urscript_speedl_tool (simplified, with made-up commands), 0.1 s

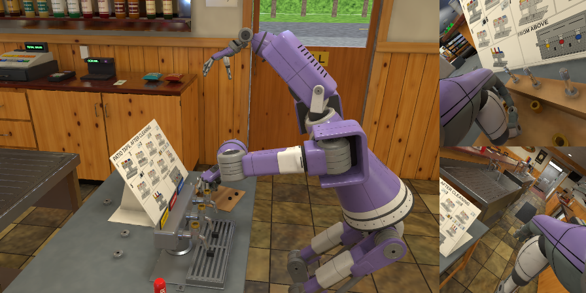R -9 365 1683, -12 99 -5, -99 -12 1, 96, tips 15 -12 123, 21 106 124, 4 106 125, -13 107 122. L -47 771 1289, -11 99 -6, 86 12 50, 4, tips 18 -32 107, 19 -58 108, 7 -44 68, -10 -40 60. Base. Camera 789, 0 40 92, 100 0 0

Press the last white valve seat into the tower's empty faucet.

right: speedl(in_tool([0.000, 0.000, 0.000, 0.00, 0.00, 0.00]), a=5)
right: rq_move(0)
right: set_thumb([0.000, 0.000, 0.000])
right: set_index([0.000, 0.000, 0.000])
right: set_middle([0.000, 0.000, 0.000])
right: set_ring([0.000, 0.000, 0.000])
left: speedl(in_tool([0.000, 0.000, 0.000, 0.00, 0.00, 0.00]), a=5)
left: rq_move(255)
left: set_thumb([0.000, 0.000, 0.000])
left: set_index([0.000, 0.000, 0.000])
left: set_middle([0.000, 0.000, 0.000])
left: set_ring([0.000, 0.000, 0.000])
set_base([0.000, 0.000, 0.00])
